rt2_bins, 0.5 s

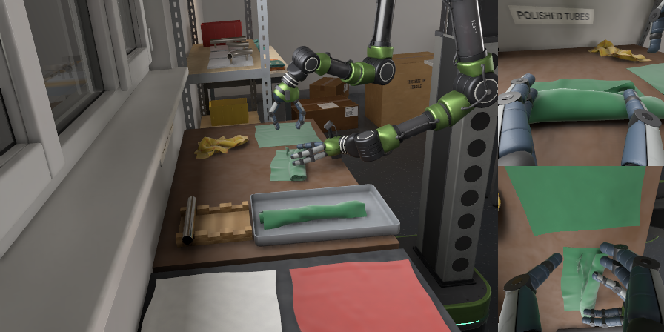R 478 -59 887, 0 0 -100, -100 3 0, 56, tips 0 -37 145, 12 36 146, -12 36 147. L 467 100 841, 95 -25 -20, -27 -96 -8, 126, tips 0 75 146, 12 -74 146, -12 -74 146. Base. Camera 677 1422 1370, -3 -92 -39, -100 6 -7

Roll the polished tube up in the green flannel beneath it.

0 128 128 128 128 128 128 142 128 128 128 128 128 128 128 128 128 129 128 129 128 128 128 0 128 129 128 128 128 128 128 128 128 128 128 128
